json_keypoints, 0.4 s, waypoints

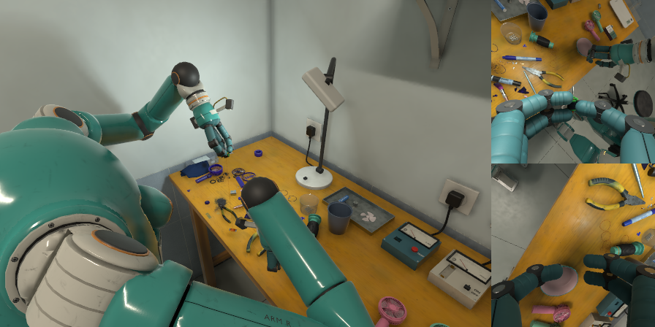R 397 -131 122, 30 9 -95, 74 61 29, 24, tips 0 -21 129, 12 20 130, -12 20 130. L 395 92 292, 10 -58 -80, -64 -66 40, 3, tips 0 12 129, 12 -8 130, -12 -8 130. Camera 81 -499 690, 45 71 -54, 83 -56 -5
{"right": {"points": [361.5, -141.1, 236.1, 381.0, -144.1, 115.7, 413.1, -117.2, 128.2], "thumb": [0.0, -20.8, 129.3], "index": [11.5, 20.0, 130.3], "middle": [-11.5, 20.0, 130.3]}, "left": {"points": [382.7, 162.0, 388.8, 387.5, 84.4, 296.7, 402.0, 99.2, 287.7], "thumb": [0.0, 11.5, 129.1], "index": [11.5, -8.3, 130.0], "middle": [-11.5, -7.9, 130.0]}}

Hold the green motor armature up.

{"right": {"points": [361.6, -142.2, 236.1, 381.1, -144.1, 115.7, 413.1, -117.5, 128.3], "thumb": [0.0, -21.8, 129.9], "index": [11.5, 19.4, 130.8], "middle": [-11.5, 19.4, 130.8]}, "left": {"points": [373.3, 156.2, 358.6, 378.4, 79.2, 266.2, 391.2, 92.2, 258.2], "thumb": [0.0, 5.5, 124.4], "index": [11.5, -4.7, 128.5], "middle": [-11.5, -4.6, 128.1]}}
